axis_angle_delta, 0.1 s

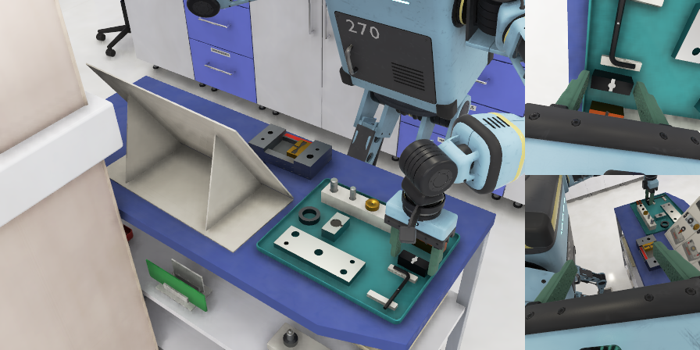R 261 -233 350, 8 88 -46, 100 -8 3, 110. L 562 360 30, 1 1 -100, 0 -100 -1, 65. Base. Camera 1270 663 839, -57 -53 -63, -65 76 -6

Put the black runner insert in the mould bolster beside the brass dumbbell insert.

right position: 0.0 0.0 0.0
left position: 0.0 0.0 0.0; rotation: 0.13 0.99 -0.01 0.5; gripper: 4.4
base: 0.0 0.0 0.0
